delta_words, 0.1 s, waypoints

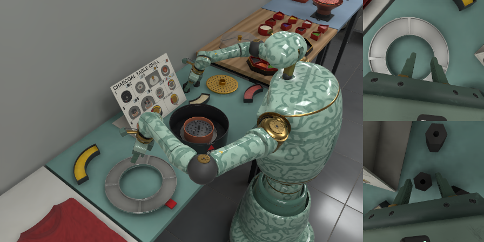R 33 1096 1513, -42 91 8, 20 0 98, 55. L -186 989 888, -38 92 5, 11 -1 99, 34. Base. Camera 1130, 0 67 74, 100 0 0

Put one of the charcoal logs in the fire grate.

R left 1 tipaway 0 close 40 L right 1 tipaway 0 B500499501
